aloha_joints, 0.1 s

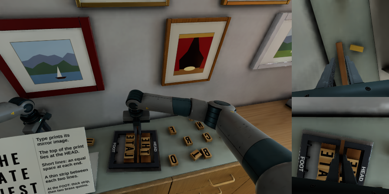R joints 67 22 -79 94 -118 92 77, 647 -72 83, 10 -2 -100, -14 -99 1, 8. L joints 82 47 -104 73 -92 64 -68, 730 416 61, 10 -1 -99, -99 10 -10, 30. Torso joints 894. Base. Camera 166 -16 717, 77 -16 -62, -20 -98 0
[1.439, 0.816, -1.812, 1.275, -1.614, 1.112, -1.183, 0.23, 1.171, 0.387, -1.373, 1.642, -2.054, 1.612, 1.345, 0.07, 0.894, 0.000, 0.000, 0.000]

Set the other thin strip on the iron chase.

[1.439, 0.816, -1.812, 1.274, -1.614, 1.112, -1.184, 0.23, 1.174, 0.259, -1.383, 1.576, -2.080, 1.626, 1.421, 0.00, 0.894, 0.000, 0.000, 0.000]
